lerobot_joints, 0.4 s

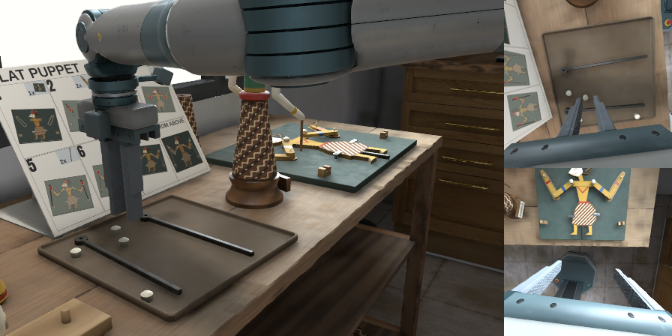R joints 107 33 -79 128 -66 97 -82, 417 -112 286, 0 0 -100, 0 -100 0, 128. L joints 80 68 -83 79 88 -87 -77, 596 596 68, 0 -2 -100, -100 -6 1, 28. Torso joints 614. Base. Camera -15 1013 365, 62 -72 -31, -76 -65 0
{"right_j1.pos": 106.8, "right_j2.pos": 33.2, "right_j3.pos": -78.9, "right_j4.pos": 128.4, "right_j5.pos": -66.4, "right_j6.pos": 96.7, "right_j7.pos": -82.0, "right_grip.pos": 100, "left_j1.pos": 79.8, "left_j2.pos": 68.3, "left_j3.pos": -82.9, "left_j4.pos": 78.6, "left_j5.pos": 87.6, "left_j6.pos": -86.8, "left_j7.pos": -76.5, "left_grip.pos": 22, "t1.pos": 614.0, "forward.pos": 0.0, "left.pos": 0.0, "turn_left.pos": 0.0}

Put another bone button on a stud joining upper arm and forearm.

{"right_j1.pos": 106.8, "right_j2.pos": 33.2, "right_j3.pos": -78.9, "right_j4.pos": 128.4, "right_j5.pos": -66.3, "right_j6.pos": 96.7, "right_j7.pos": -82.1, "right_grip.pos": 100, "left_j1.pos": 78.4, "left_j2.pos": 67.2, "left_j3.pos": -83.1, "left_j4.pos": 76.6, "left_j5.pos": 86.8, "left_j6.pos": -84.7, "left_j7.pos": -77.4, "left_grip.pos": 22, "t1.pos": 614.0, "forward.pos": 0.0, "left.pos": 0.0, "turn_left.pos": 0.0}
